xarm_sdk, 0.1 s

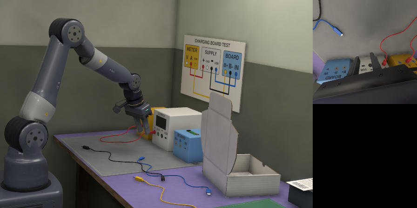R 562 130 898, 37 10 -92, -27 96 0, 33. Base. Camera -301 -1530 1369, 47 86 -19, 88 -47 6
arm.set_servo_cartesian([562.2, 130.2, 897.5, -179.8, 22.8, -164.3])
arm.set_gripper_position(252)
base.move(0.0, 0.0, 0.0)

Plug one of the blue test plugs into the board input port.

arm.set_servo_cartesian([529.3, 81.7, 893.9, -179.7, 21.0, -155.8])
base.move(0.1, 0.0, 0.0)
